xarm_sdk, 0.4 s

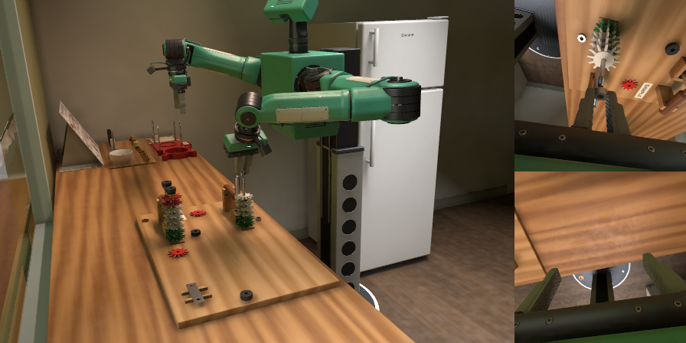R 494 -86 310, 0 0 -100, 0 -100 0, 110. L 413 409 196, 1 -45 -89, 100 5 -2, 16. Base. Camera 768 1620 580, -30 -91 -30, -95 32 -4
right.set_servo_cartesian([493.9, -86.3, 309.8, 179.9, 0.2, 0.0])
right.set_gripper_position(850)
left.set_servo_cartesian([413.0, 409.0, 196.0, -178.9, 26.8, 93.3])
left.set_gripper_position(121)
base.move(0.0, 0.0, 0.0)

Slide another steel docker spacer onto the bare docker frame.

right.set_servo_cartesian([493.6, -86.3, 310.0, 179.8, 0.1, 0.0])
left.set_servo_cartesian([412.0, 408.9, 192.6, -179.0, 26.7, 93.4])
left.set_gripper_position(0)
